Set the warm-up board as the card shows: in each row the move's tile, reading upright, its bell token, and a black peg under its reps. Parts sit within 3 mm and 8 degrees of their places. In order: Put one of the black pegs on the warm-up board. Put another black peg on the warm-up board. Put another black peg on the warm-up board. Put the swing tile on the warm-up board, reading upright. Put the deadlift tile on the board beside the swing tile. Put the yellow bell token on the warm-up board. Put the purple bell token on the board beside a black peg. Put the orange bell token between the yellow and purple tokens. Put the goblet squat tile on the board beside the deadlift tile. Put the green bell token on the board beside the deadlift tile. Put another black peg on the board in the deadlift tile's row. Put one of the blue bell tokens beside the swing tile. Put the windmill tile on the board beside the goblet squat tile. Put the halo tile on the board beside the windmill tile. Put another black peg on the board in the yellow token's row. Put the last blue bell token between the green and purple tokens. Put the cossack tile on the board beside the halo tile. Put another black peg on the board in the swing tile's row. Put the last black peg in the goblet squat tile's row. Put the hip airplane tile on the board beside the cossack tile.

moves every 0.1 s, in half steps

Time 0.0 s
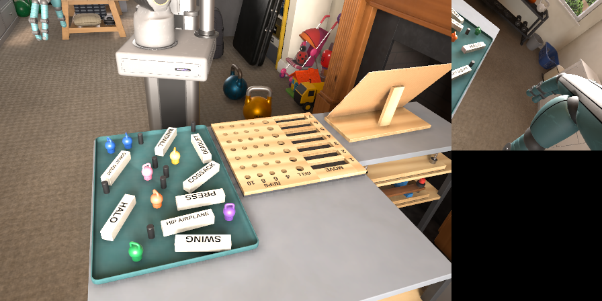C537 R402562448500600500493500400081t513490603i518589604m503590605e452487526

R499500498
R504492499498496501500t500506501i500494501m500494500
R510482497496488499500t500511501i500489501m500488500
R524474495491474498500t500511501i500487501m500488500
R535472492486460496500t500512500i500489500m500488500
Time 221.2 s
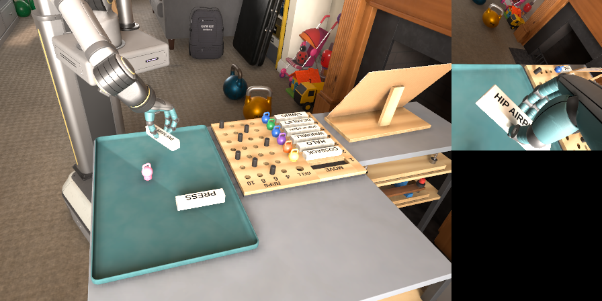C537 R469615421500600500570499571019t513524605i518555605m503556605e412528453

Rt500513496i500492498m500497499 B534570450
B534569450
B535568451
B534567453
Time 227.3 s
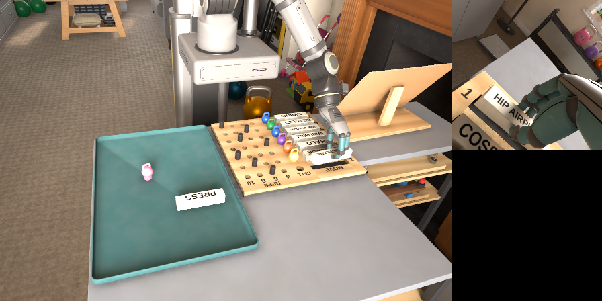C537 R577622419502600498530498405020t512524605i519555605m503556605e518518468

hold
R500498500
R500498500500502500500
R501504498501506502500
R503510497504512505500
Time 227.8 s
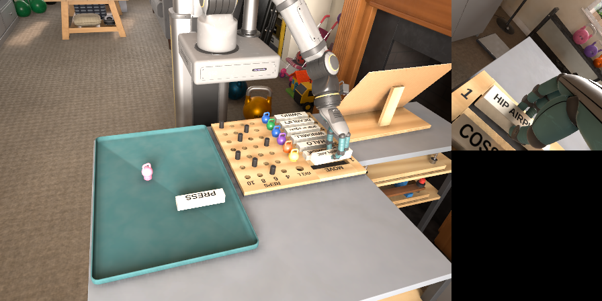C537 R578623419501600498528498404020t512524605i519555605m503556605e519519468

R501516498504512505500
R500516500t503513496
R500514500
R500512500
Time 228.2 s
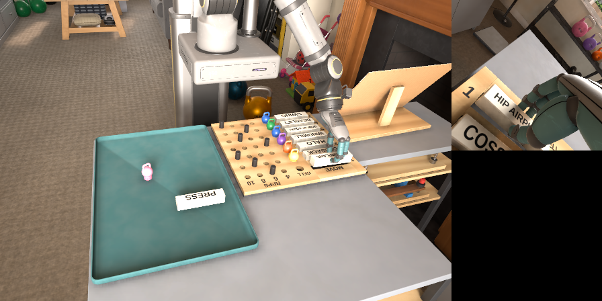C537 R578625419499600500524500403019t513524604i519555605m503556605e521521467

R499510498
R498508499
R498508499
R498508501
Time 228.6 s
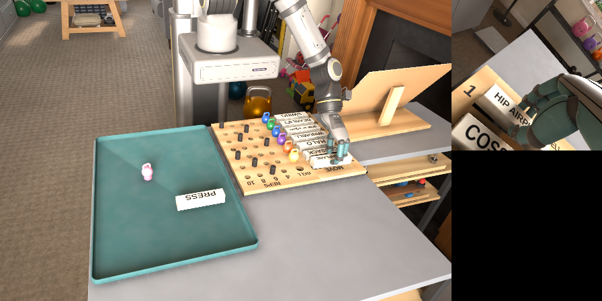C537 R578627418499600500524500403019t513524604i519555605m503556605e521522467

hold
hold
hold
R498496501
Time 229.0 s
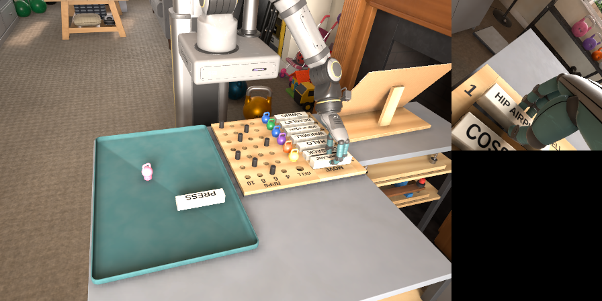C537 R578627419499600499524500403019t513523604i519555605m503556605e521522466

R498488501
R500478500
R499472498
R499476498
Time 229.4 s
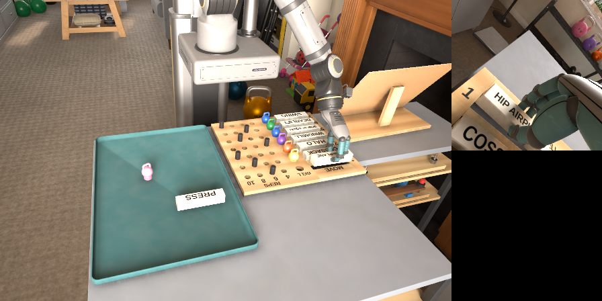C537 R578624418499600500524500403019t513523604i519555605m503556605e521520467

hold
hold
R498496501
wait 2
R500504500502496501500
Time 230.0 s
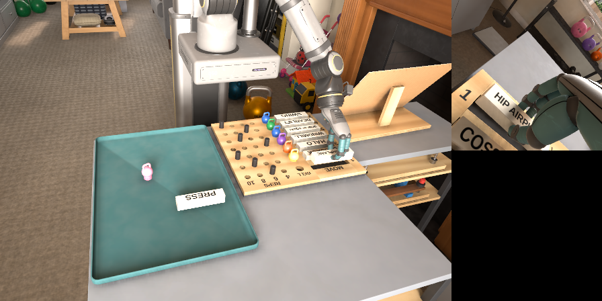C537 R578623418499600500524500403019t513523604i519555605m503556605e520519468

R499508498505492503500
R498514499
R498514499
R498514499
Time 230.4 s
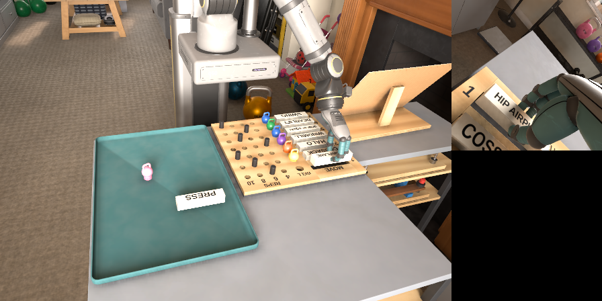C537 R578625418498600502527502404019t513523604i519555605m503556605e520520467

R500512500
R500510500
R498510501
R498508501
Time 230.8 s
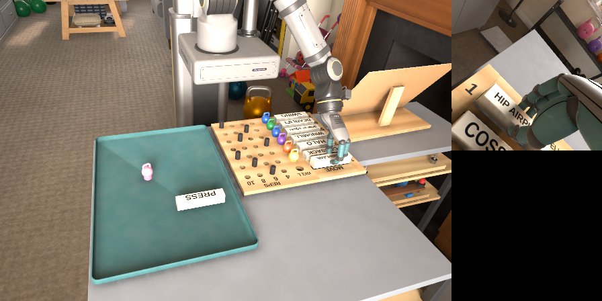C537 R578627418498600502527502404019t513523604i519555605m503556605e521522466

R498508499t501513497i499492498
hold
hold
hold
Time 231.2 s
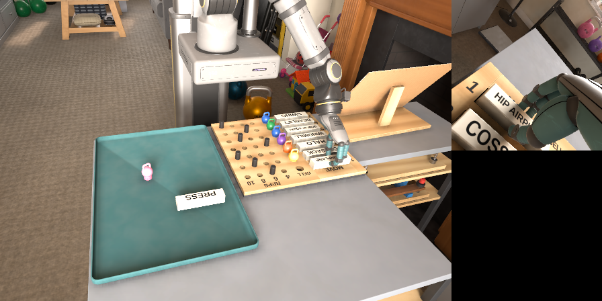C537 R578628418498600502527502404020t513524605i519555605m503556605e521522466

hold
R500500500t500506499i499496499m500498500
Rt501500500i500499500m500499500
Rt500499500i500501500m500501500
Rt500499500i500502500m500502500
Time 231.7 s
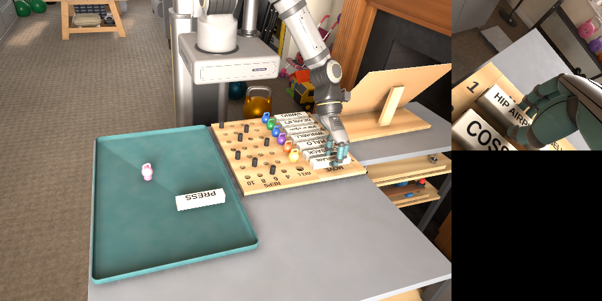C537 R578628418498600502527502404022t513522605i519556605m503557605e521523466

Rt500499500i500503500m500503500
Rt500498500i500503500m500503500
Rt500497500
Rt500497500
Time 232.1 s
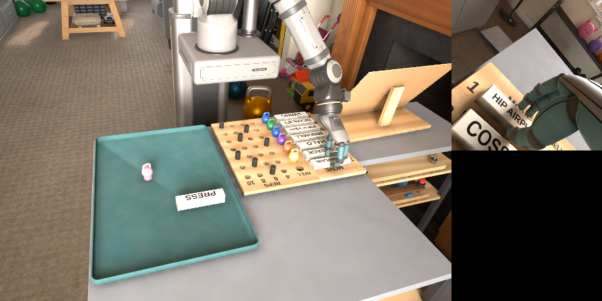C537 R578628418498600502527502404028t513519605i519560605m503560605e521523466

hold
Ri499501500
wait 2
R498480501
R497458503t500498500i500502500m500502500
R493426506t500492500i500507500m500507500
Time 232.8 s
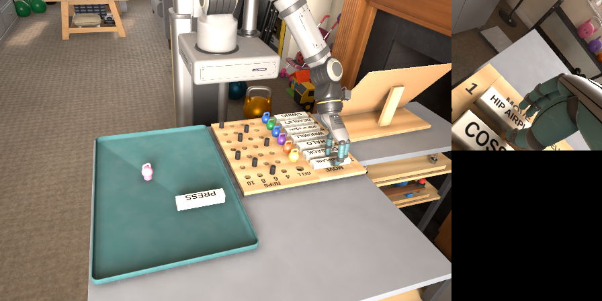C537 R578626418498600502527502404030t513518605i518561605m503561605e521521467

R489402512t500487500i500512500m500513500
R483380521t500487500i500512500m500513500
R474370533
R462370549i500504500
